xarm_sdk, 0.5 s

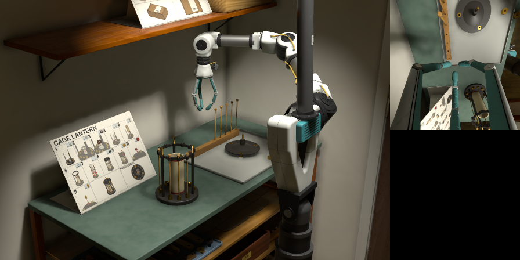R 624 -263 248, -1 1 -100, -81 58 1, 23, tips 0 -18 199, 15 9 199, -16 9 199. Base. Camera -777 1592 1108, 57 -73 -38, -79 -61 0
arm.set_servo_cartesian([624.3, -263.0, 247.8, 179.3, 0.3, -125.5])
arm.set_gripper_position(113)
arm.move_thumb(0.0, -18.3, 199.3)
arm.move_index(15.4, 8.6, 199.0)
arm.move_middle(-15.9, 8.9, 199.1)
base.move(0.0, 0.0, 0.0)

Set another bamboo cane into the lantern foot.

arm.set_servo_cartesian([651.2, -391.6, 219.7, 179.9, 0.1, -125.3])
arm.set_gripper_position(111)
arm.move_thumb(0.0, -18.3, 199.2)
arm.move_index(15.5, 8.6, 198.9)
arm.move_middle(-15.1, 8.4, 199.0)
base.move(0.0, 0.1, 0.0)
